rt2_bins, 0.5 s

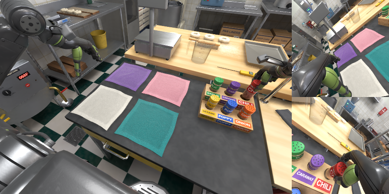R 714 -261 1008, 1 0 -100, 100 -1 1, 37, tips 15 19 124, 24 71 126, 6 71 125, -10 43 56, -22 41 51. L 380 416 1128, 0 0 -100, -100 0 0, 96, tips 15 12 123, 21 -106 124, 4 -106 125, -13 -107 122, -28 -104 102. Base. Head 25 48. Camera 95 34 1412, 60 28 -75, 42 -91 0

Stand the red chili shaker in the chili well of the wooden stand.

0 128 128 118 128 128 128 195 129 128 128 128 128 128 128 128 128 128 128 128 128 128 128 128 128 128 128 128 128 0 128 128 128 128 128 128 128 128 128 128 128 128 128 128 128 128 128 128 128 128
